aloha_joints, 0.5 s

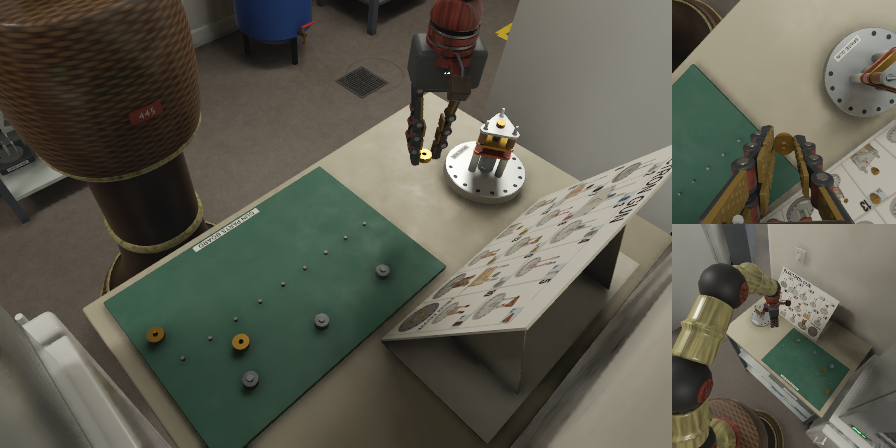R joints -24 34 32 74 0 40 -116, 619 268 150, -1 -1 -100, 63 77 -1, 22. Torso joints 411. Base. Camera 935 -236 666, -45 44 -78, 68 73 2
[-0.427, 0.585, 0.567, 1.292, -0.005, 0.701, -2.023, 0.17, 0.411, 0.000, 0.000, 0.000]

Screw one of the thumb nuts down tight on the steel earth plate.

[-0.528, 0.747, 0.439, 1.073, -0.001, 0.880, -2.670, 0.00, 0.411, 0.000, 0.000, 0.000]
